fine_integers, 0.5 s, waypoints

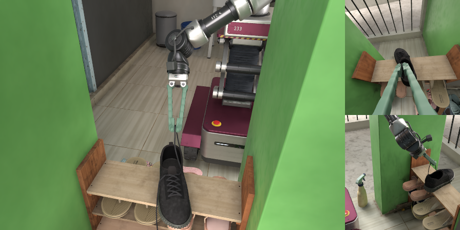R 731 -206 569, 70 10 -71, 14 -99 -1, 0. Camera 1338 -84 1017, -82 -18 -55, -22 98 1
73123,-20589,56878,-28434,-1962,-11728,0

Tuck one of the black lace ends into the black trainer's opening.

74831,-21910,60153,-28387,-2379,-11327,0
